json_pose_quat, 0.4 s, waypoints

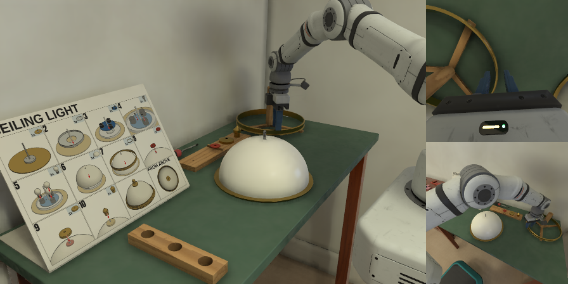R 668 -388 48, 1 0 -100, -71 70 -1, 30. Base. Camera -10 744 497, 61 -70 -37, -76 -65 -1
{"arm": {"position": [0.668, -0.388, 0.048], "rotation": [0.005, -0.385, 0.923, -0.002], "gripper": 0.030}, "base": [0.000, 0.000, 0.000]}

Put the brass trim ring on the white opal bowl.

{"arm": {"position": [0.665, -0.393, 0.019], "rotation": [0.005, -0.384, 0.923, -0.001], "gripper": 0.024}}
